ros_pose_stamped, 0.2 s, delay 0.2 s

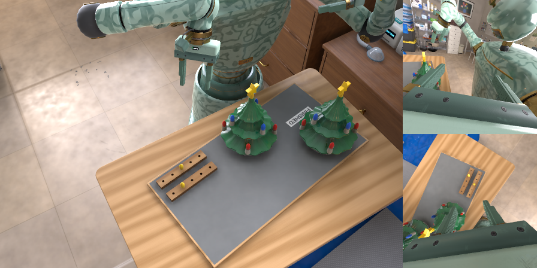R 438 -293 310, 32 -25 -92, -58 -81 2, 60. L 322 142 377, -29 -94 -16, -96 29 3, 110. Base. Camera 1138 -502 1115, -54 17 -82, 36 93 -5
right_pose: {position: {x: 0.4384, y: -0.2933, z: 0.3105}, orientation: {x: 0.932, y: -0.299, z: 0.192, w: 0.071}}
right_gripper: {position: 0.0595}
left_pose: {position: {x: 0.3219, y: 0.1419, z: 0.3774}, orientation: {x: 0.461, y: -0.605, z: 0.378, w: 0.528}}
left_gripper: {position: 0.1100}
base: {forward: 0.0000, left: 0.0000, turn_left: 0.000}

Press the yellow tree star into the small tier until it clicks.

finished: true
